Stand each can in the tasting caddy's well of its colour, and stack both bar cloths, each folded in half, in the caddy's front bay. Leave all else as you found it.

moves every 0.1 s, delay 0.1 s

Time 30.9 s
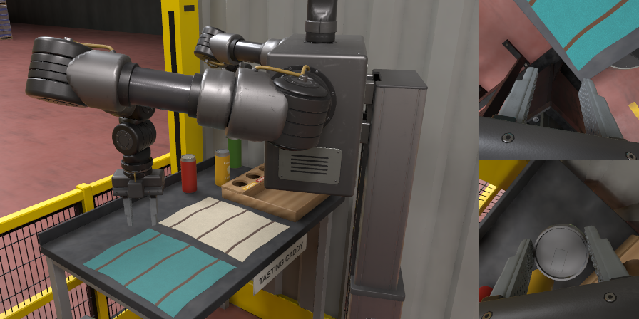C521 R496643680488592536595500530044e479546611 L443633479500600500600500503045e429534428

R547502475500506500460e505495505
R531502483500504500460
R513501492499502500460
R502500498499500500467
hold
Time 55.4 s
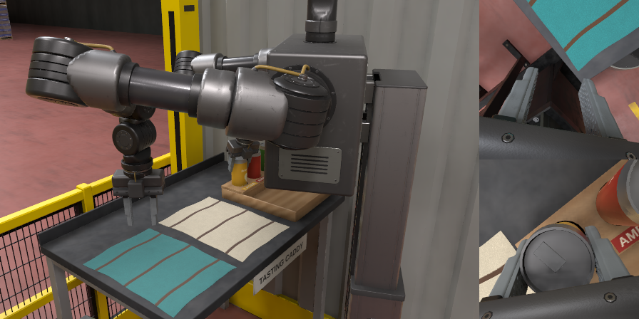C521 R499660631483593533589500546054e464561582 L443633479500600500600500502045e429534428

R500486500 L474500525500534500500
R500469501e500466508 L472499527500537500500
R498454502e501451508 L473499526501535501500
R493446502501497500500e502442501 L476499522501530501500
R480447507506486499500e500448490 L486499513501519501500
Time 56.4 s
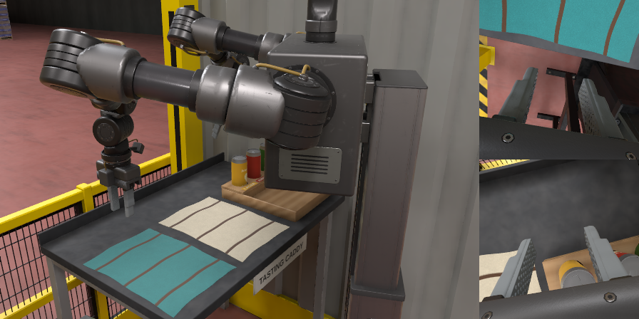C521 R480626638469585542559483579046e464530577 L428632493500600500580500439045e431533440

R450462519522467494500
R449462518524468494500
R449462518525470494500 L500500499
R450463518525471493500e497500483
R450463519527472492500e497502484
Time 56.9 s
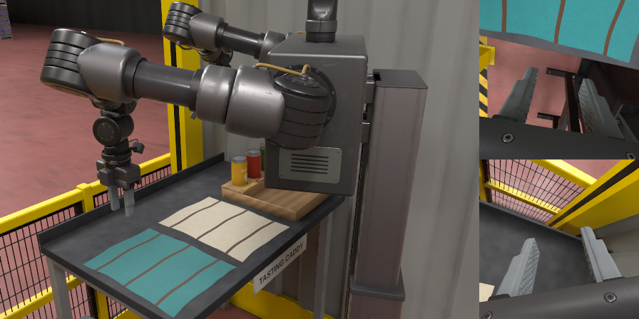C521 R455608647452572551509447584045e462526565 L428632493500600500580500439045e431533440

R451463518528473492500e497504485
R451462518530474491500e496509486
R451461518530476491500e496512488
R450461518531477490500e496515490
R451462517532479490500e496517493
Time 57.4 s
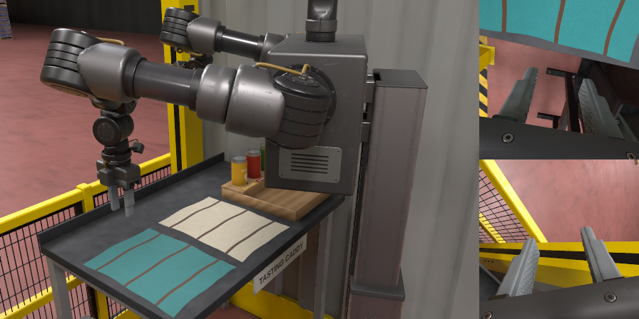C521 R431590656438554557468416545045e461528559 L428632493500600500580500439045e431533440

R451462517533480490500e496519496
R452462518534482490500e496521500
R452461518535484489500e497519503
R452461518536486489500
R452460518536487489500
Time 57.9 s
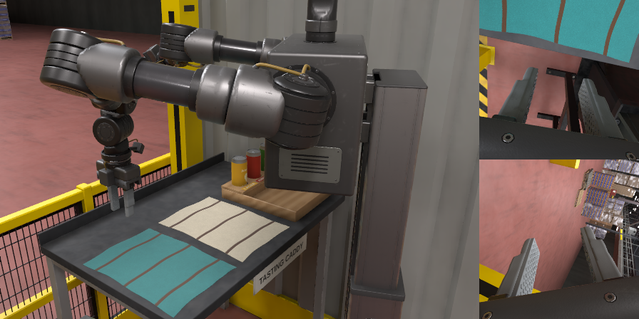C521 R407571664427533560447417482045e459537558 L428632493500600500580500439045e431533440

R452461518537488490500
R453461518537490490500e502520524
R453461518538492490500e504517531
R453459515539494490500
R454461510539495489500
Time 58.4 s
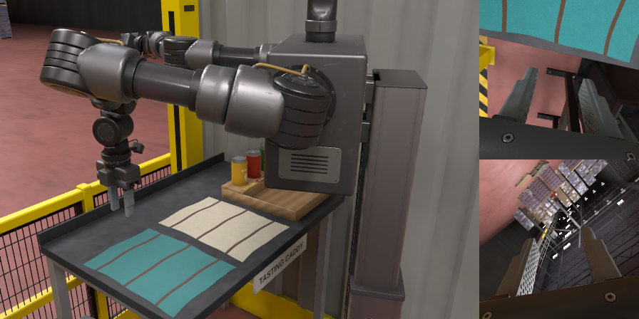C521 R383552672420510559443455431045e459546567 L428633493500600500580500439045e431533440

R459466498540496485500
R466471488542497480500
R474477477544497476500e503511507
R480482472545497474500e500511500
R484486468547497473500e499516493
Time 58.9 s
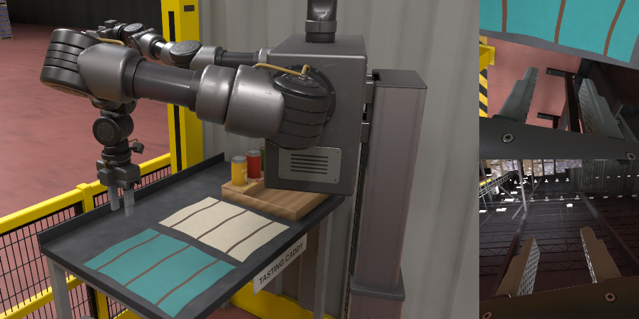C521 R366538668416496555446528420045e463553580 L428632493500600500580500439045e431533440

R486489467547498473500e499520492
R487489467547498474500e499519493
R486489467548498475500e501518497
R487488467549499476500e502517499
R487489466549499477500e504516500
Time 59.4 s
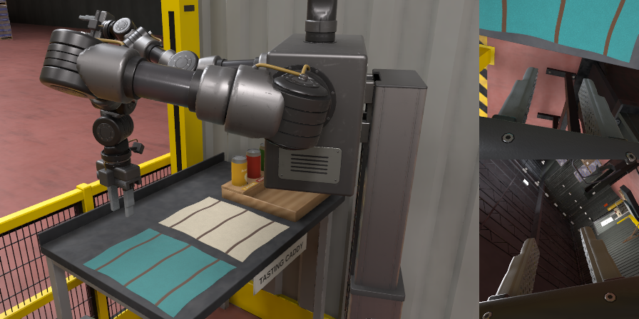C521 R359533652412493547477593472045e462561577 L428633493500600500580500439045e431533440

R487489465549499478500
R487489466549499478500
R487490467549500479500
R487489467549500480500e505504508
R487489466550500481500e504501508
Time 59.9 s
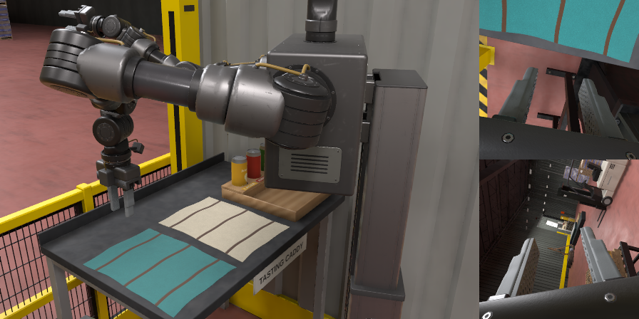C521 R353527635408490539513585551045e464567580 L428632493500600500580500439045e431533440

R488489467548500483500e505498514
R493493478532500489500e504498515
R497497491514500495500
hold
hold
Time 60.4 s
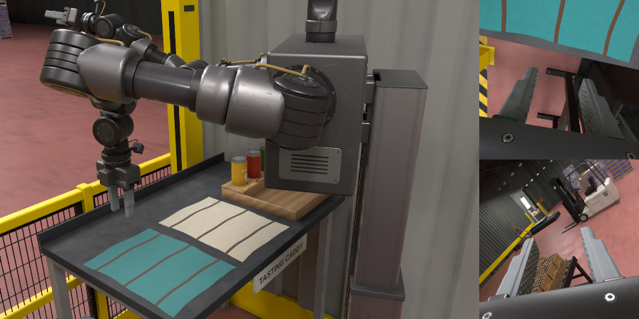C521 R349524625406489534526542587045e466566585 L428633493500600500580500439045e431533440

hold
R495495486519500494500e504495510
R491491473539500488500e506488519
R488489466551501485500e507480522
R488490466552501485500e505472520
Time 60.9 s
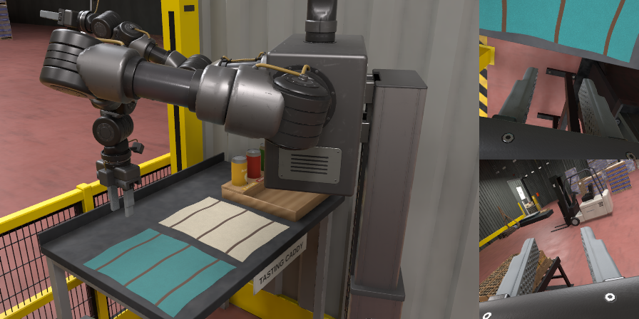C521 R346522618405488530529510595045e467564588 L428632493500600500580500439045e431533440

R487490466552502487500e504468514
R488490467551502488500e502464510
R488492466550502488500e502462505 Le500500499
R490493466550502489500e502460501
R493498463548501489500e501462499
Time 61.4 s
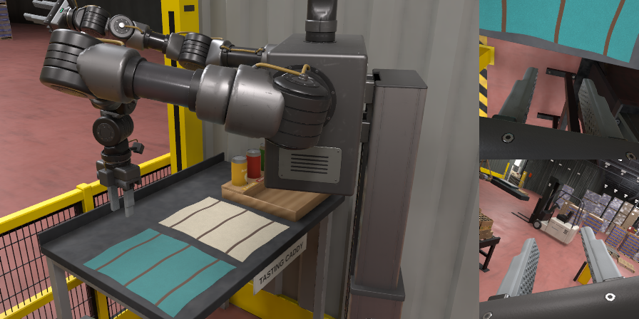C521 R340517602404485522526430567045e468549594 L428632493500600500580500440045e431533440

R496505460545500489500e503463498
R502517455532497488500e507466503
R509531452518493485500e511469508
R515542453508491483500e511478511
R519546458506491483500
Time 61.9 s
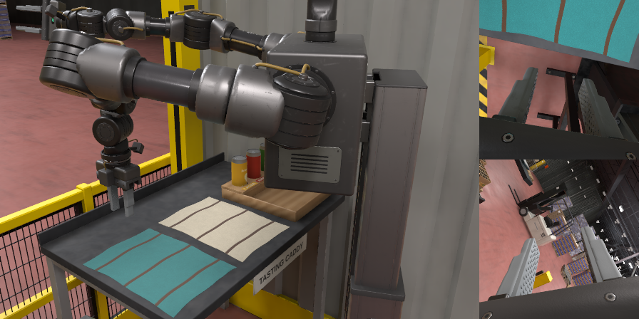C521 R341524581401495510507402519045e471532595 L428632493500600500580500439045e431533440

R520547458506490484500
R521547458505489484500
R521547457505489484500
R521546457505489484500
R521546456506488484500
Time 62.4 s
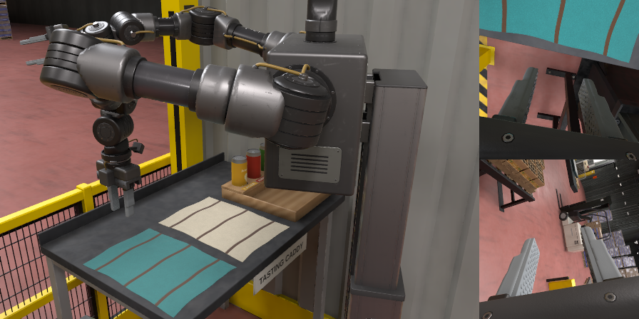C521 R351547561402520494479403509045e474529599 L428632493500600500580500439045e431533440

R522546457505488485500
R522546457505488485500
R523546458505488485500
R523545458505487485500
R523545458505487486500
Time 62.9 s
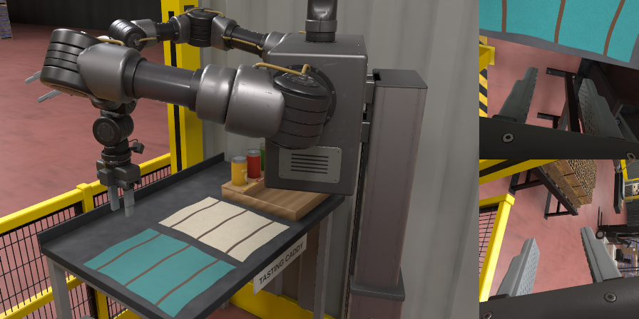C521 R362569541413545478456411493045e472530596 L428632493500600500580500439045e431533440

R527544461504487486500
R533545465504487486500
R541543476500494483500
R548540486497504480500
R553534496495512479500
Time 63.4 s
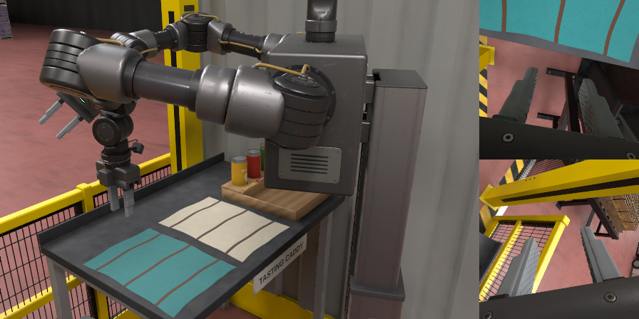C521 R378591525432565468437425481045e469533591 L428633493500600500580500439045e431533440

R556532503495515478500
R558530507495516478500
R559530508496517478500
R558529508497517479500
R558529508498518479500
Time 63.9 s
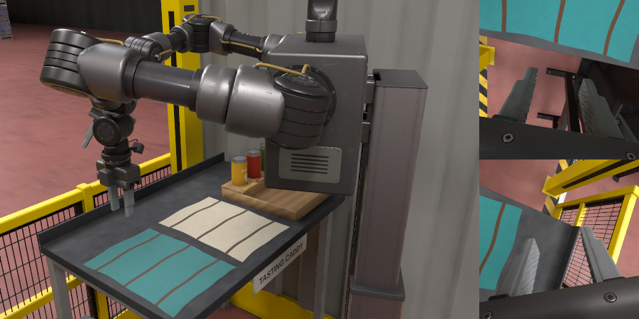C521 R405606527451584477413451505045e470534594 L428632493500600500580500439045e431533440

R558528508500519480500e499502499
R559528507501519480500e498501497
R560528508502520481500
R560528508502520481500
R559528508503520482500e496501492
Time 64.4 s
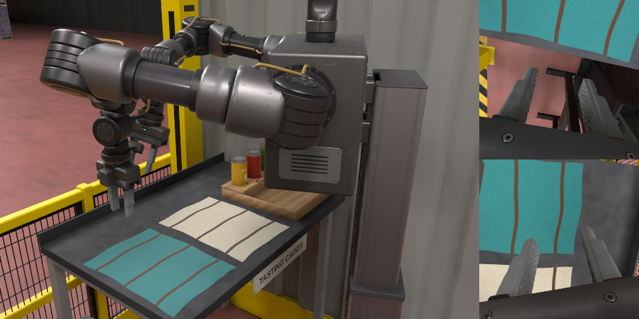C521 R434620531475596489408480534045e469536594 L428632493500600500580500439045e431533440

R557527507504520482500e494500488
R551523506505518484500e494502489
R542519505505515487500e495503492
R527513503503509492500e497501494
hold
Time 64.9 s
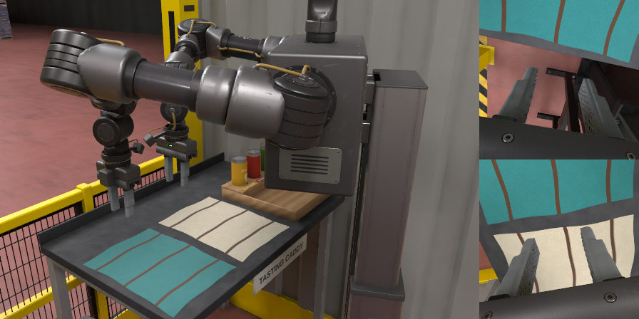C521 R458632534498600499419499559045e467538590 L428633493500600500580500439045e431533440

hold
hold
hold
R500515500500501500500 L500516501
R501532501 L500532502e498521508
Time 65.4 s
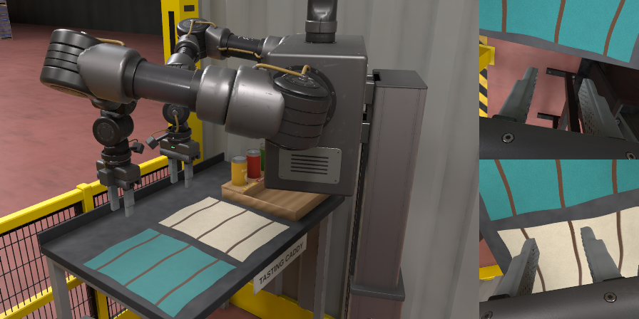C521 R459632534500600500420500560045e467538589 L428633493500600500580500439045e431533440

R501548503 L500548503e498532512
R499553504500501500500 L499552504500501500500
R500557504 L500557503
R501556503 L500556503
R501556502501501501500 L500556503500501501500
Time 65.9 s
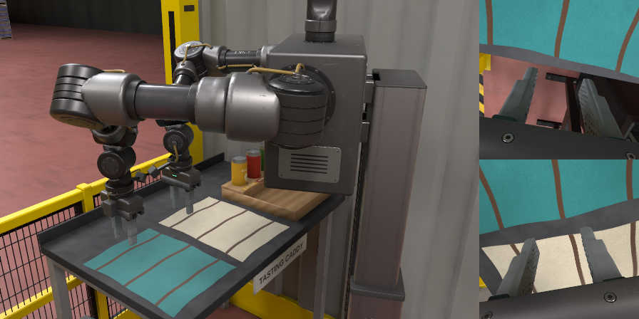C521 R459656536501600500421501561045e466554588 L428656495501600500579499439045e430548445

R500555502 L500555503
R501554502 L500553502e509547508
R500548502 L500548501e510546503
R500537500 L500537501e509539500
R500526500 L500526500
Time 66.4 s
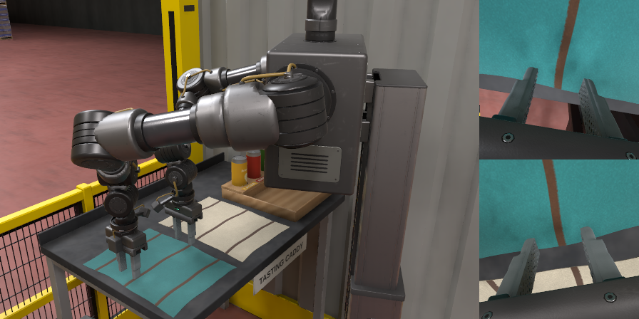C521 R459682537500600501422500562045e468575585 L428682496500600500579500438045e434571449

R501513500 L500513499
R500504500
R500503500 L500503500
hold
hold
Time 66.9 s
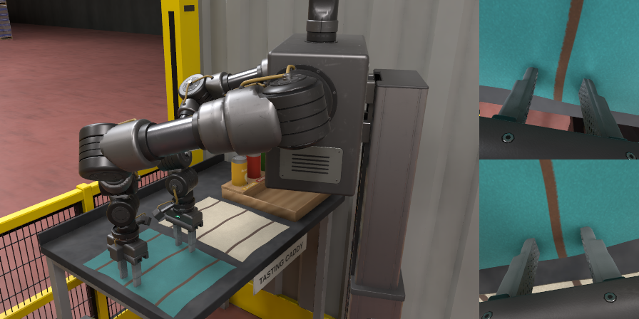C521 R459686537500600500421500562045e469579584 L428686496499600500579500438045e435577450

R500503500500501500490 L500503500500500500490
R500503500500501500490 L500503500500501499490
R500503500500501500490 L500503500500500499490
R500503501500500500490
R500503501500500500490 L500503500500500500490
R500503501500500500490 L500503500500500500490
